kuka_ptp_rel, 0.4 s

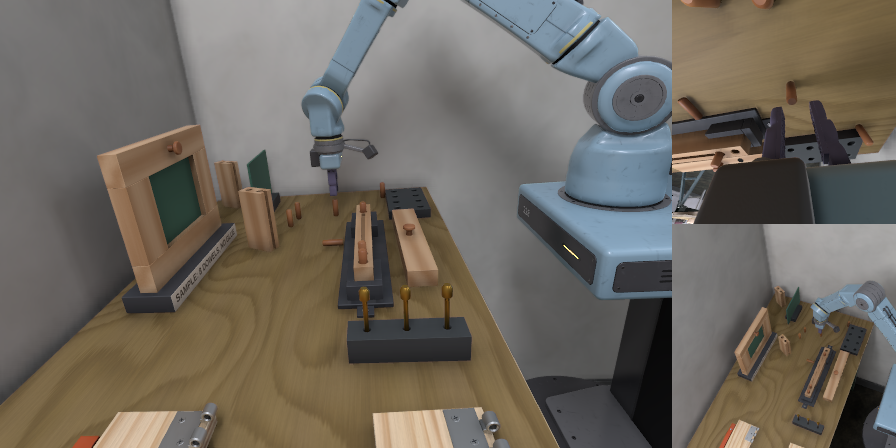R joints 19 45 3 99 -13 41 -25, 573 -155 68, 0 0 -100, 0 -100 0, 26. Torso joints 530. Base. Camera 487 703 328, 10 -92 -37, -99 -7 -9

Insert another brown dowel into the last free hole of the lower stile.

PTP_REL {A1 -0.17, A2 2.83, A3 -0.46, A4 -0.52, A5 0.24, A6 -2.33, A7 0.83}
